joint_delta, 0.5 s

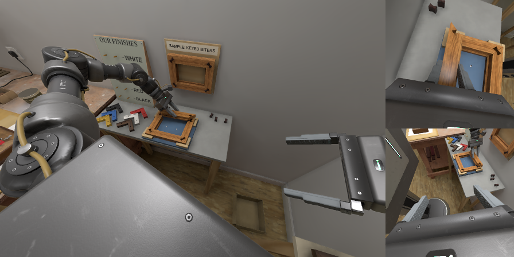R joints 128 49 -113 144 -20 14 -86, 326 -75 343, -8 79 -61, 97 20 14, 110. L joints 96 69 -123 90 -36 31 -132, 513 432 70, 20 -59 -78, -95 -32 0, 36. Torso joints 780. Camera 113 43 609, 52 34 -78, 55 -83 0

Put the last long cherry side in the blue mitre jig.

R499500500499500500499500 L502491493480492521477464
